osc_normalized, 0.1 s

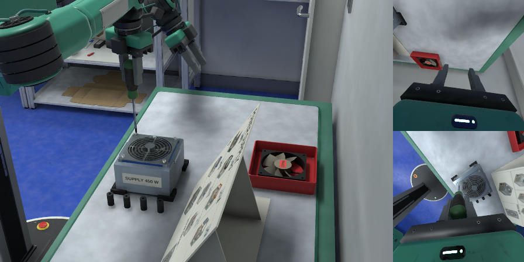R 452 -79 270, 1 0 -100, 92 -40 1, 29. L 563 183 202, 57 -5 -82, 8 100 0, 50. Base. Camera 860 -1146 795, -19 84 -52, 98 22 0

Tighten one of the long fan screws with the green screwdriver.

[-0.007, 0.001, 0.002, 0.000, 0.001, 0.323, 1.00, 0.000, 0.000, 0.000, 0.000, 0.000, 0.000, 0.09, 0.000, 0.000, 0.000]
